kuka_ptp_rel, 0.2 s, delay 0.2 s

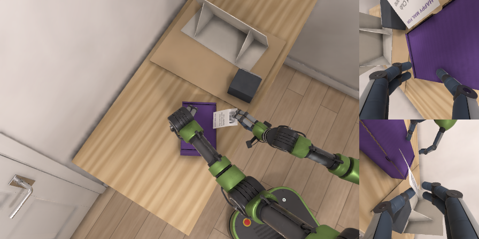R joints -38 3 97 -15 -70 18, 581 76 979, 91 29 -30, 26 19 95, 12, tips 0 -16 145, 12 14 146, -12 14 146. L joints 10 29 63 3 -90 -63, 697 230 925, 41 -56 -72, -42 58 -69, 51, tips 0 45 148, 12 -23 147, -12 -23 146. Torso joints 725. Base. Camera 323 486 2144, 29 -16 -94, -48 -88 0

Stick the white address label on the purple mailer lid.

R: PTP_REL {A1 -0.73, A2 2.96, A3 -4.64, A4 0.15, A5 2.49, A6 1.21}
R: GRIP(12.7)
L: PTP_REL {A1 0.14, A2 0.26, A3 1.40, A4 0.02, A5 -1.64, A6 -0.03}
L: GRIP(33.5)
L: SET_thumb({thumb_x 0.0, thumb_y -21.3, thumb_z -2.3})
